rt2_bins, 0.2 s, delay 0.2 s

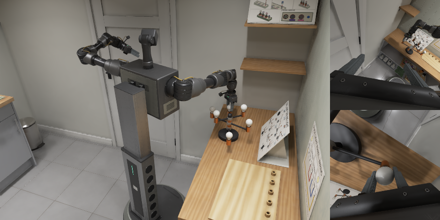R 672 -221 139, 0 0 -100, 43 90 0, 43. L 388 509 519, 59 -59 -56, -64 -76 13, 110. Base. Camera -938 -1141 1186, 60 62 -50, 69 -72 -5

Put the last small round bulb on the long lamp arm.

0 129 128 128 128 128 128 129 128 128 128 128 128 128 0 128 128 128
